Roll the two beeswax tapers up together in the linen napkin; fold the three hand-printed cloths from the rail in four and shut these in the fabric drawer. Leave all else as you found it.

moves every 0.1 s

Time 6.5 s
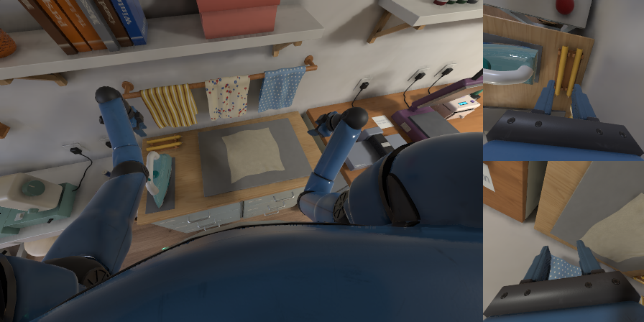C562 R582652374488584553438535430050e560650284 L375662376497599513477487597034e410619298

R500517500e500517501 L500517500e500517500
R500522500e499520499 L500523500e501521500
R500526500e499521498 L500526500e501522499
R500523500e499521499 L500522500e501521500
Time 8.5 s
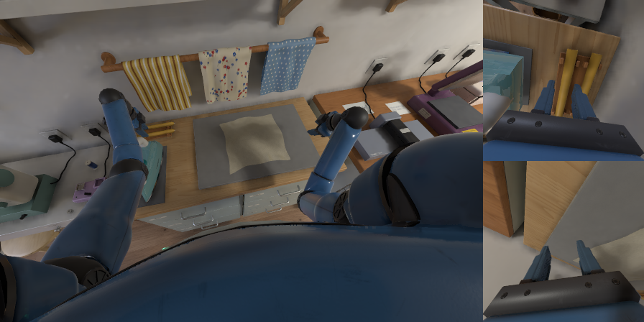C562 R582652374488584553438535430050e560649285 L375667379497599512477487597034e410617299

L499523507
L500514503
hold
L500500500
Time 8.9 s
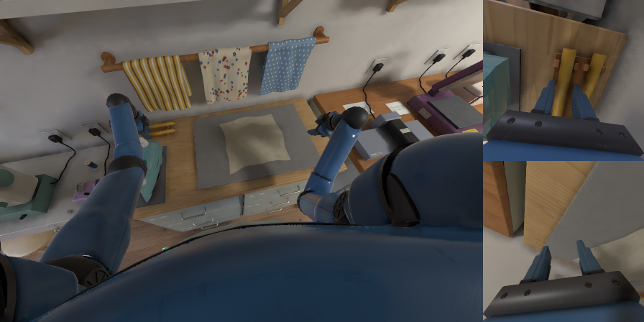C562 R582652374488584553438535430050e561649284 L375673381497599513478487597034e410615300

hold
hold
hold
L500502499
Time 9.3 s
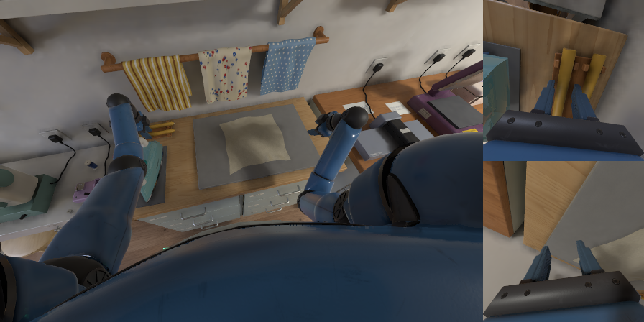C562 R582652374488584553438535430050e560649284 L375673381496599513478487597034e410615300

L500504500
L500505500500499499500
L500504500
hold
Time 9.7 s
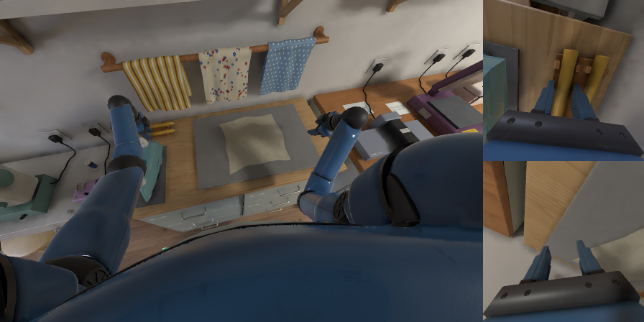C562 R582652374488584553438535430050e560649284 L375675381497599513477487596034e410614301

L500501500
hold
hold
L500501500500500500496
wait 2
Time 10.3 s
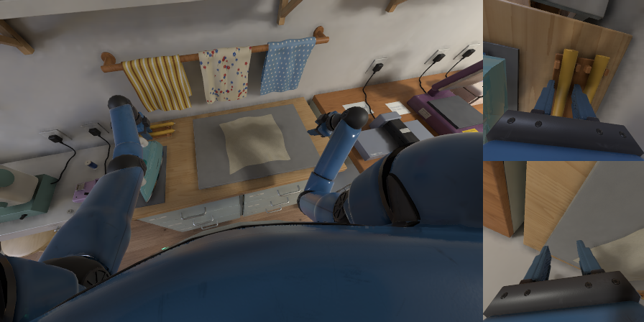C562 R582652374488584553438535430050e560649285 L375675381497599512477487596034e410614301

hold
L500501500501500500496
hold
L500500500500500500496
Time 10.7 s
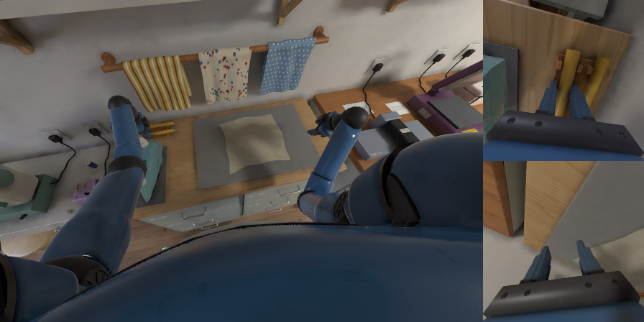C562 R582652374488584553438535430050e560649285 L375675381497599513477486596026e410615300

hold
L500500500500500500496
hold
L500500500500500500496
hold
L500500500500500500496
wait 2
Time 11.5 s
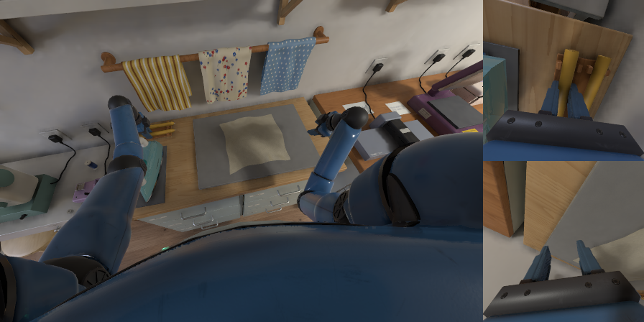C562 R582652374488584553438535430050e560649284 L375675381497599513477487596021e410614301

L500491499
L501480498501501500500
L501470495
L503464491502500501500
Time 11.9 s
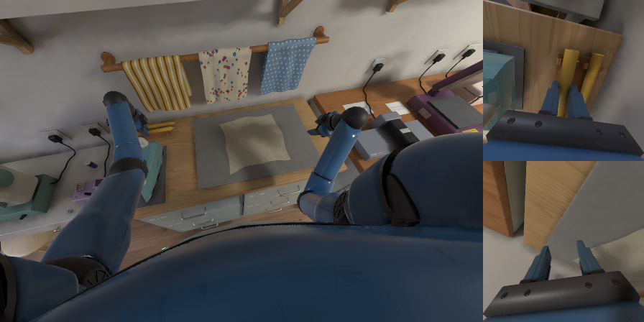C562 R582652374488584553438535430050e561649284 L375667379497599514477486596021e410617299

L505464486504500501500
L510468483504500501500
L524478487504500500500
L539487494503500500500
